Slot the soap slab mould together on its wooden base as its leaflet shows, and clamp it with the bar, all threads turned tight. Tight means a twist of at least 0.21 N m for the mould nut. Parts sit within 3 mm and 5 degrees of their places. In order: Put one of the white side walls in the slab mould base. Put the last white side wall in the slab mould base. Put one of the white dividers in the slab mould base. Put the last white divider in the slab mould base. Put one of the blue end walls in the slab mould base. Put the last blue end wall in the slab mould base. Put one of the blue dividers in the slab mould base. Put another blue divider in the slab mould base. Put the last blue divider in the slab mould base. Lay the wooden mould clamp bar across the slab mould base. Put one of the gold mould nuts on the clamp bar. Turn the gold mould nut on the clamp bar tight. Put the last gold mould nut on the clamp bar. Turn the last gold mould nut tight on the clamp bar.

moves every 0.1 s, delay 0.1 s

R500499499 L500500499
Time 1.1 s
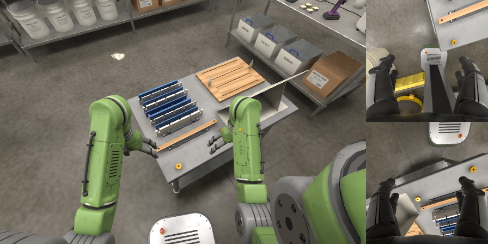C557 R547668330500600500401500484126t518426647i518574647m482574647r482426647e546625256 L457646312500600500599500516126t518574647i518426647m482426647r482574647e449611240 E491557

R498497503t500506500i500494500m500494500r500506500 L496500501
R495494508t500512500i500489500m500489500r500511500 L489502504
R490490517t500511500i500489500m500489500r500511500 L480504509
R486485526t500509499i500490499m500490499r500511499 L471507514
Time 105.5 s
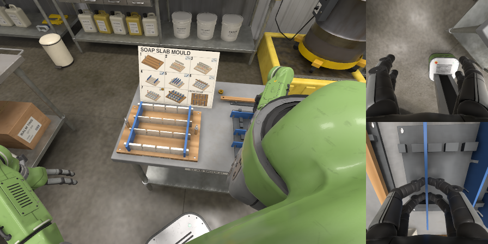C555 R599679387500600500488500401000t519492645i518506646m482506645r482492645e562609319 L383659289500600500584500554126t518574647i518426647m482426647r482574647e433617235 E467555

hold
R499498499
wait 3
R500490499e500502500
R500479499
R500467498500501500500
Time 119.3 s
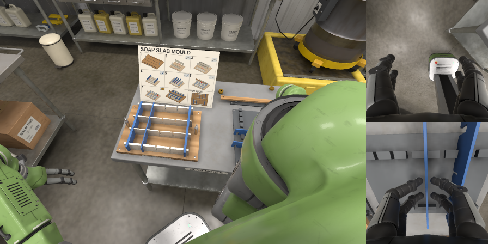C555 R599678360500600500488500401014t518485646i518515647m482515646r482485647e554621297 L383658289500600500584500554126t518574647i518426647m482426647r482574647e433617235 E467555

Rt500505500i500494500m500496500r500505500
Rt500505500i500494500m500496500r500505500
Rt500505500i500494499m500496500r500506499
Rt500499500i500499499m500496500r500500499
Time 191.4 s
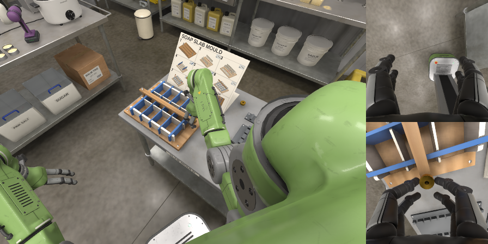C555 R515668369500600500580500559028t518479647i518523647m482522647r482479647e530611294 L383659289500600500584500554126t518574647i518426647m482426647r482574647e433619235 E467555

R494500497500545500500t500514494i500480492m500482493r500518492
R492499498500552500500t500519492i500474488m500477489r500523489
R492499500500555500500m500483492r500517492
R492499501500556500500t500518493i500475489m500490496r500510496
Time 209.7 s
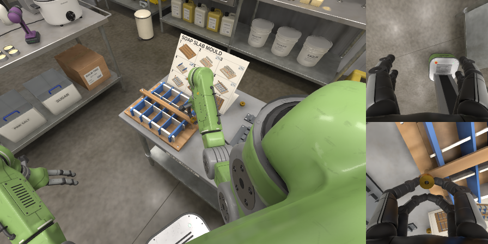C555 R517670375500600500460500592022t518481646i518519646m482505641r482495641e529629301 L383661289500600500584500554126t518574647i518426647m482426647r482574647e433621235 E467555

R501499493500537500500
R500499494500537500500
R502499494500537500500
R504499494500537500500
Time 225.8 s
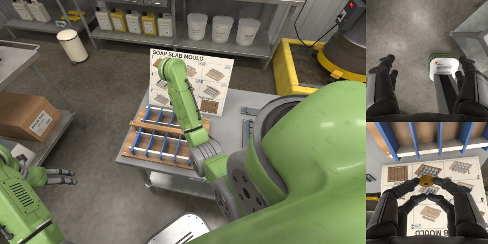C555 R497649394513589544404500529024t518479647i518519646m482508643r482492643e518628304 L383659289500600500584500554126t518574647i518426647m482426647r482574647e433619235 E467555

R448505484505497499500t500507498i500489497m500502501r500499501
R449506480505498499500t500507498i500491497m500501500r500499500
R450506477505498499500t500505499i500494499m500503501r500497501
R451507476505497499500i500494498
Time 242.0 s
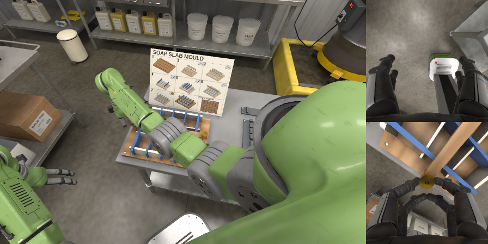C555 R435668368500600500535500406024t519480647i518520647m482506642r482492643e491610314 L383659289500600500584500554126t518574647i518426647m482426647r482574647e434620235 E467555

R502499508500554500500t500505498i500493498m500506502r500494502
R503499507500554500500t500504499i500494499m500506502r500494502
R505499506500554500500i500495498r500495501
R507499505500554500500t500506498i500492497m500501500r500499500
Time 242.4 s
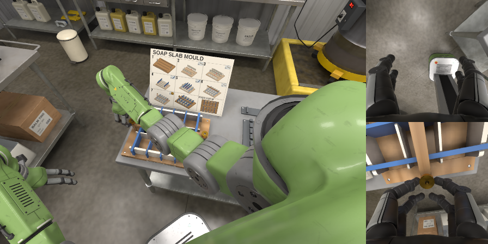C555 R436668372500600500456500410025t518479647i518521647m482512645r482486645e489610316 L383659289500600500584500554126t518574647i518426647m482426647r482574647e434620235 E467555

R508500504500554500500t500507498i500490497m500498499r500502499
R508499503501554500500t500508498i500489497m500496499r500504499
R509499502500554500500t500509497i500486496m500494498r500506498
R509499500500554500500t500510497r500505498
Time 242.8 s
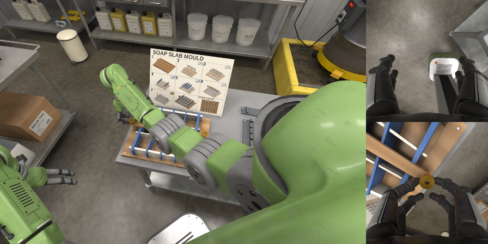C555 R438668374500600500404500471025t518480647i518521647m482512644r482486645e491612317 L383659289500600500584500554126t518574647i518426647m482426647r482574647e433620235 E467555

R509500498500554500500t500508497i500489497m500498499r500502499
R509499497500554500500t500507498i500492498m500503501r500498501
R508499495500554500500t500505498i500493498m500505502r500495502
R507500494500554500500i500494498m500506502r500494502
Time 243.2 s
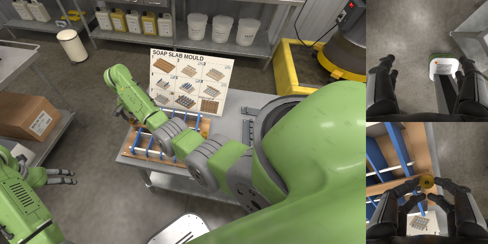C555 R442668374500600500413500550025t518480647i518521647m482508643r482490643e493615316 L383659289500600500584500554126t518574647i518426647m482426647r482574647e433620235 E467555

R506500493500553500500t500504499i500495499
R504499493500545500500t500506498i500493498m500501500r500499500
R503499494500535500500m500498499r500502499
R502500497500520500500t500502500i500497500m500499500r500501500
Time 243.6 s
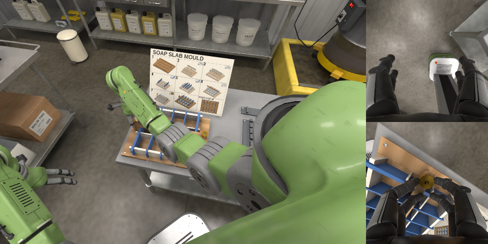C555 R444668371500600500477500597026t518479647i518521647m482513645r482485645e495619314 L383659289500600500584500554126t518574647i518426647m482426647r482574647e433620235 E467555

Rt500499500i500501500m500501500
R501499499500499500500t500498500r500498501
R501500500500494500500t500498499i500502499m500503500r500497500
R500500502500483500500t500498500i500503500m500503500r500496500
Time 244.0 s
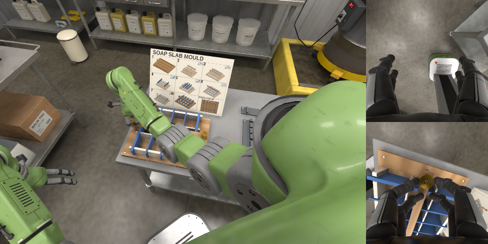C555 R444668370500600500488500599028t518477647i518522647m482513645r482485645e495619314 L383659289500600500584500554126t518574647i518426647m482426647r482574647e433620236 E467555

R500499504500471500500t500495500i500506500m500508501r500492500
R498498505500459500500i500505500m500511501r500491501
R497499505500450500500m500510501r500492501
R495499505500446500500m500507501r500495501
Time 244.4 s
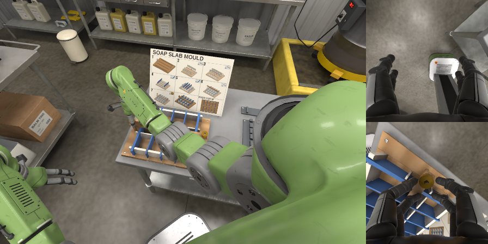C555 R443668372500600500449500586037t518473647i518526647m482520645r482478645e494617315 L383659289500600500584500554126t518574647i518426647m482426647r482574647e433620235 E467555

R494499504500445500500
R493498502500446501500
R493499500500446500500t500501499m500501500r500499500
R493499499501446500500
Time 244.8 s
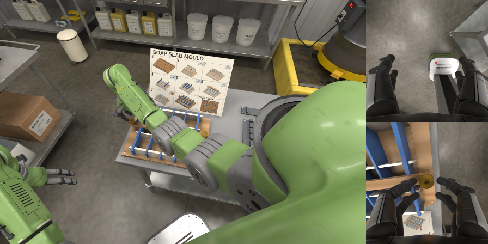C555 R440668374500600500401500511039t518472647i518528647m482526646r482474646e491612317 L383659289500600500584500554126t518574647i518426647m482426647r482574647e433620235 E467555

R493498498501445501500
R494499495500445500500
R495499494500446500500
R496499493500446500500
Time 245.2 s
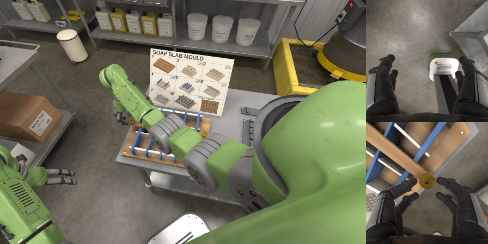C555 R437668373500600500418500442038t518473646i518528647m482527646r482473646e490611317 L383659289500600500584500554126t518574647i518426647m482426647r482574647e433620235 E467555

R497499492500445500500
R499500491500445500500
R501499491500446500500
R502499491500446500500
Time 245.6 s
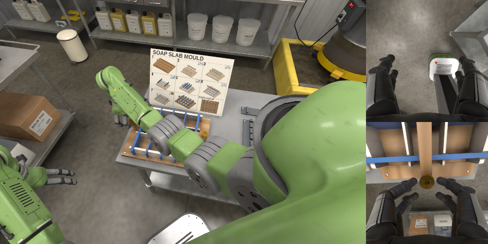C555 R435668370500600500488500401038t518473646i518528647m482527646r482473646e490610315 L383659289500600500584500554126t518574647i518426647m482426647r482574647e434620235 E467555

R503499492500446500500
R506500492500446500500
R507500493500445500500
R508499494500445500500
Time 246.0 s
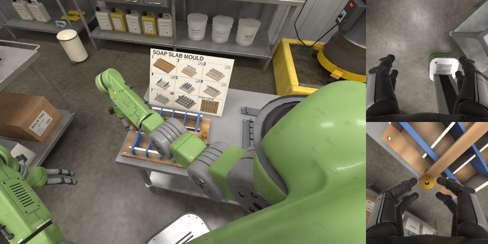C555 R437668367500600500572500430038t518473646i518528647m482527646r482473646e492611312 L383659289500600500584500554126t518574647i518426647m482426647r482574647e433620235 E467555

R508499496500445500500
R509500498500446500500e505494498 Le499501501
R509499499500445500500
R509499501500445500500
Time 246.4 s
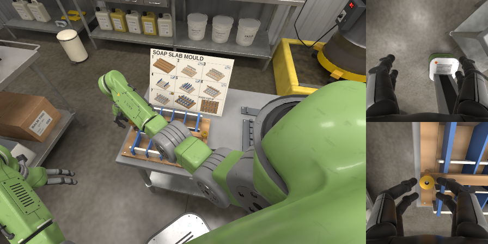C555 R439669365500600500600500495038t518473646i518528647m482527646r482473646e494611311 L383659289500600500584500554126t518574647i518426647m482426647r482574647e433621235 E467555

R509500503500446500500
R508499504500446500500
R507499505500447500500
R505499505500454500500
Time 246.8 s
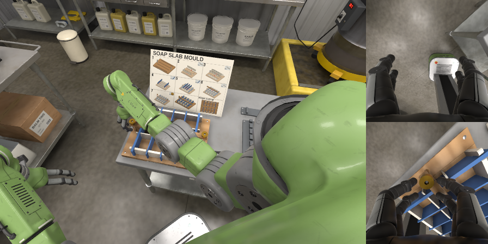C555 R443669367500600500571500570038t518473646i518528647m482527646r482473646e496609310 L383660289500600500584500554126t518574647i518426647m482426647r482574647e433621236 E467555

R503499504500465500500
R502499502500480500500
hold
R501499500
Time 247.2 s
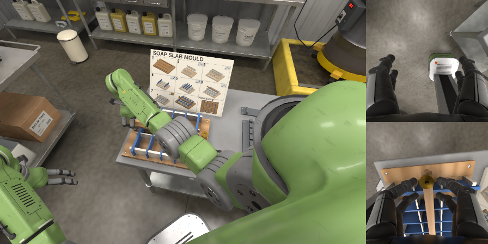C555 R444669369500600500525500597038t518473646i518528647m482527646r482473646e496606311 L383660289500600500584500554126t518574647i518426647m482426647r482574647e433621235 E467555

hold
Rt500502500i500497500m500498500r500502500
Rt500504500i500495500m500496500r500505500
R501499499500501500500i500495500m500496500
R501499498500504500500t500504500i500495500m500496500r500505500
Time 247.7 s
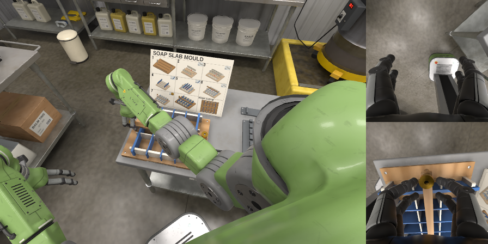C555 R444669369500600500525500597033t518476646i518525647m482525646r482476646e496606312 L383660289500600500584500554126t518574647i518426647m482426647r482574647e433621235 E467555

R501499498500509500500t500504500i500495500m500496500r500504500
R500499496500521500500t500504500i500495500m500496500r500504500
R498499495500534500500t500499500i500499500m500499500r500501500
R496500494500545500500t500510496i500484494m500486495r500514495
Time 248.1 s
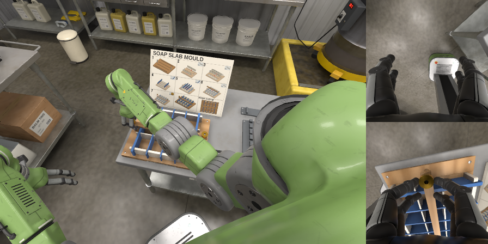C555 R444669368500600500547500588027t518478647i518521647m482520646r482480646e496608311 L383660289500600500584500554126t518574647i518426647m482426647r482574647e433621236 E467555

R495500494500551500500t500521491i500469485m500472487r500528487
R494500494500553500500t500529486i500460477m500464480r500536479
R493499496501553500500t500527488i500463479m500476486r500524486
R493499497501554500500t501525489i500464481m500481490r500519490
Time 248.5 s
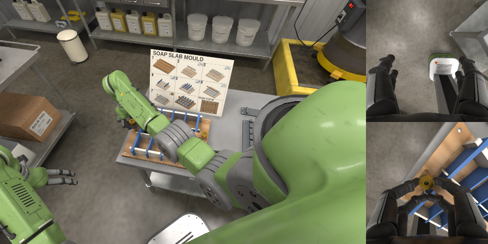C555 R441669366500600500595500531022t518480645i518519646m482505640r482495640e495611310 L383660289500600500584500554126t518574647i518426647m482426647r482574647e433621235 E467555

R493499499500554500500t501522491i500467484m500484493r500516492
R493499501500554501500t500520492i500469486m500487494r500514494
R493499503500554501500t500519493i500472488m500489495r500511495
R494499504500554500500t500517494i500474489m500491496r500509496
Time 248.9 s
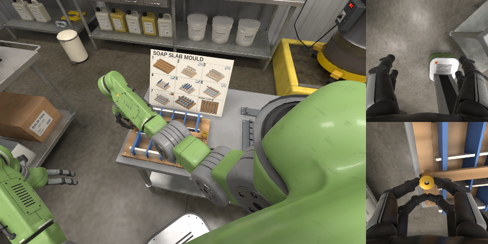C555 R438669366500600500592500461022t519481646i518519646m482506641r482495641e493611311 L383660289500600500584500554126t518574647i518426647m482426647r482574647e433621235 E467555

R495499505500554500500t500515495i500476491m500494497r500507497
R497499507500554500500t500513496i500479492m500496498r500505498
R498499508500554500500t500511496i500482493m500499499r500502499
R500499508501554500500t500509497i500484495m500501500r500499500
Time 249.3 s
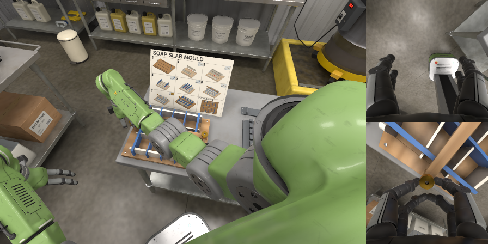C555 R435669369500600500524500403023t518481646i518520647m482507642r482494642e490611315 L383660289500600500584500554126t518574647i518426647m482426647r482574647e433621236 E467555

R502499508501554500500t500507498i500487496m500503501r500497501
R503499507500554501500t500506498i500488496m500503501r500496501
R505500507500554501500m500503501r500497501
R506500506500554500500i500489496m500502501
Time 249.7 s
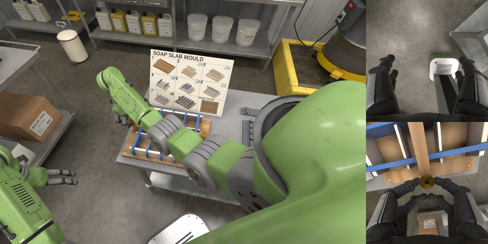C555 R436669372500600500446500416024t518480647i518520647m482509643r482491643e490611317 L383660289500600500584500554126t518574647i518426647m482426647r482574647e433621236 E467555

R507499505500554500500t500508497i500486495m500499500r500501500
R509499504500554500500t500510497i500484495m500497499r500504499
R509500502500554500500t500511496i500483494m500495498r500505498
R510500500500554500500
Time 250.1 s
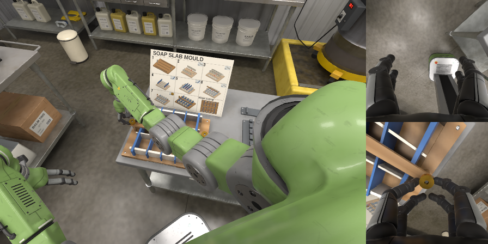C555 R438669374500600500404500472024t518480646i518520647m482509643r482492643e491612317 L383660289500600500584500554126t518574647i518426647m482426647r482574647e433621236 E467555

R510500498500554500500t500510497i500485495m500499500r500501500
R509500497500554500500t500509497i500486495m500501500r500499500
R509499495500554500500i500487496m500501501r500499501
R507500494500554500500t500508497i500488496m500502500r500498500
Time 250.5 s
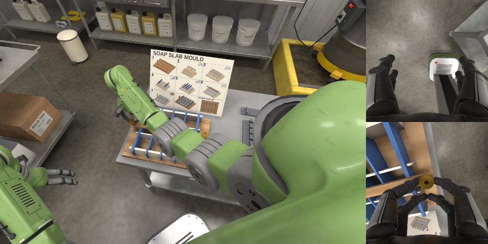C555 R442669373500600500420500559024t518479647i518519647m482508643r482493643e494616316 L383660289500600500584500554126t518574647i518426647m482426647r482574647e433621236 E467555

R506500493500552500500m500502501r500498501
R505500493500545500500i500489497
R503500494500535500500t500506498i500491497m500500501r500500501
R502499496500519500500t500502500i500497500m500499500r500501500
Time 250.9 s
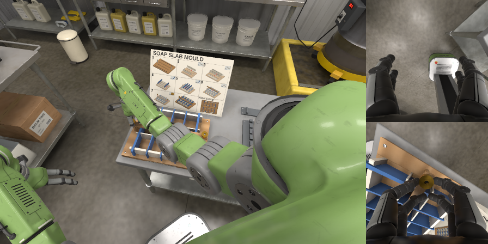C555 R444669371500600500473500596024t518479646i518520647m482510643r482491643e495619314 L383660289500600500584500554126t518574647i518426647m482426647r482574647e433621236 E467555

Rt500499500i500501500m500500499r500500499
R501500500500499500500t500498500m500501499r500499499
R501500500500495500500t500498500i500501500m500502500r500498500
R501499502500484500500t500497500i500502500m500503501r500497501
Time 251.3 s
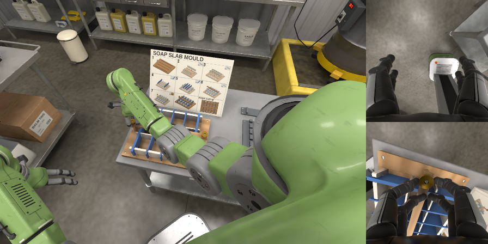C555 R444669370500600500489500599027t518478647i518521647m482510643r482492643e495620313 L383660289500600500584500554126t518574647i518426647m482426647r482574647e433621235 E467555

R500499503500471500500t500495500i500506499m500509501r500491501
R498499505500459500500i500506499m500513502r500486502
R496498506500451500500t500498500m500513503r500486503
R495499505500448500500m500509502r500490502
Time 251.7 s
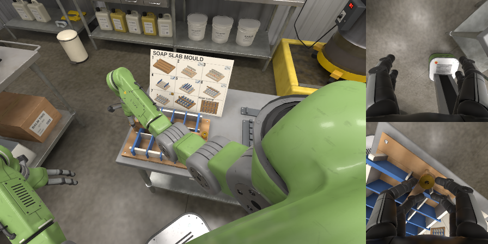C555 R443669372500600500450500587036t518473647i518525646m482517644r482484644e494618315 L383660289500600500584500554126t518574647i518426647m482426647r482574647e433621235 E467555

R495499504500448500500m500505501r500494501
R494499502500447500500m500503501
R493499500500447500500
R493499499501447501500
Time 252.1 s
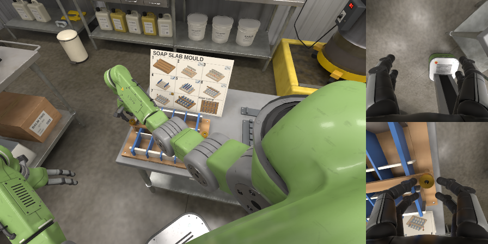C555 R441669374500600500403500525039t518473647i518528646m482526646r482474646e492614317 L383660289500600500584500554126t518574647i518426647m482426647r482574647e433621235 E467555

R493498498500447501500r500499501
R494499496500448500500
R495498496501448500500
R496500493500447500500
